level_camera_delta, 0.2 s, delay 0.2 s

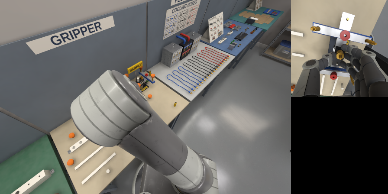R -63 735 367, 4 100 -3, 81 -5 -59, 23, tips 0 -22 176, 30 13 176, 0 24 179, -30 13 176. Base. Camera 1725, 0 80 59, 100 0 0

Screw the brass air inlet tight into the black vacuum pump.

R500493499500409500515t500491500i500514501m500506499r500514501 B500500500
